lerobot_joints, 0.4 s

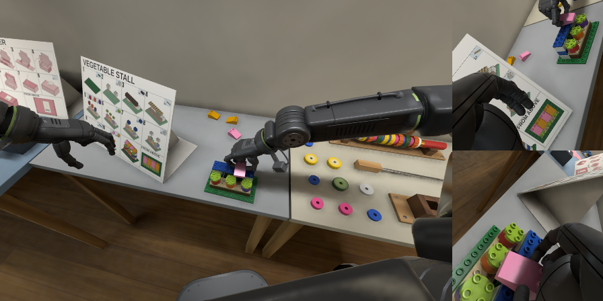R joints 109 55 -122 128 81 -34 11, 411 -109 86, -1 -1 -100, 44 90 -1, 15, tips 14 22 90, 14 62 91, 5 38 53, -8 35 47, -18 35 43. L joints 131 77 -122 122 114 -57 -21, 424 238 202, 0 0 -100, -50 87 0, 54, tips 12 -6 104, 20 -73 105, 6 -73 105, -8 -34 55, -18 -33 50. Torso joints 605. Base. Head -10 50. Camera 129 -13 521, 63 -11 -77, -17 -98 0
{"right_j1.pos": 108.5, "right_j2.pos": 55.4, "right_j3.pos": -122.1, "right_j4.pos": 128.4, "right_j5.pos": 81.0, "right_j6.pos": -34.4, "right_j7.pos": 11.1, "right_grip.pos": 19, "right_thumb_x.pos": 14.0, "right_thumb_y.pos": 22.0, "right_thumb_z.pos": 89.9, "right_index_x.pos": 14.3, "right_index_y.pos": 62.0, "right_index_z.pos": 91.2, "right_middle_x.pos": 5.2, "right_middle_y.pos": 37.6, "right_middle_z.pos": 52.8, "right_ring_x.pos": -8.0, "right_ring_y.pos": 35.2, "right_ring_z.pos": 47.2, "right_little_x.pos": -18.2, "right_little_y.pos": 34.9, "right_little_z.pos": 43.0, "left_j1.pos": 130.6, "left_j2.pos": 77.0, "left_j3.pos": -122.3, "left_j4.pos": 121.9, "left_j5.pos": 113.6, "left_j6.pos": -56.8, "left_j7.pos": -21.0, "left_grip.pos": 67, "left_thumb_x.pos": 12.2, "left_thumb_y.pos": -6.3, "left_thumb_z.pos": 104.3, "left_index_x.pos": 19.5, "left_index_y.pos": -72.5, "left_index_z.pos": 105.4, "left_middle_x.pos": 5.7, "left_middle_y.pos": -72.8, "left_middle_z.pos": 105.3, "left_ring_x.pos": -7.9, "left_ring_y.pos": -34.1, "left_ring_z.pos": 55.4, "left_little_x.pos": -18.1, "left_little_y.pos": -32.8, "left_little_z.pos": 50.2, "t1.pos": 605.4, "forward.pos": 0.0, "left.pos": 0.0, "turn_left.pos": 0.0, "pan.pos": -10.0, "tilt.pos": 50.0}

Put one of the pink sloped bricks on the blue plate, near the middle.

{"right_j1.pos": 108.1, "right_j2.pos": 54.1, "right_j3.pos": -121.6, "right_j4.pos": 129.7, "right_j5.pos": 72.6, "right_j6.pos": -36.9, "right_j7.pos": 23.3, "right_grip.pos": 0, "right_thumb_x.pos": 14.3, "right_thumb_y.pos": 30.9, "right_thumb_z.pos": 86.8, "right_index_x.pos": 15.7, "right_index_y.pos": 53.2, "right_index_z.pos": 87.8, "right_middle_x.pos": 5.3, "right_middle_y.pos": 37.7, "right_middle_z.pos": 52.7, "right_ring_x.pos": -8.1, "right_ring_y.pos": 34.5, "right_ring_z.pos": 47.8, "right_little_x.pos": -17.9, "right_little_y.pos": 34.9, "right_little_z.pos": 43.0, "left_j1.pos": 130.6, "left_j2.pos": 77.0, "left_j3.pos": -122.3, "left_j4.pos": 121.9, "left_j5.pos": 113.6, "left_j6.pos": -56.8, "left_j7.pos": -21.0, "left_grip.pos": 67, "left_thumb_x.pos": 12.3, "left_thumb_y.pos": -6.0, "left_thumb_z.pos": 104.3, "left_index_x.pos": 19.5, "left_index_y.pos": -72.7, "left_index_z.pos": 105.4, "left_middle_x.pos": 5.7, "left_middle_y.pos": -73.0, "left_middle_z.pos": 105.4, "left_ring_x.pos": -7.9, "left_ring_y.pos": -34.0, "left_ring_z.pos": 55.1, "left_little_x.pos": -18.0, "left_little_y.pos": -32.8, "left_little_z.pos": 50.3, "t1.pos": 605.4, "forward.pos": 0.0, "left.pos": 0.0, "turn_left.pos": 0.0, "pan.pos": -10.0, "tilt.pos": 50.0}
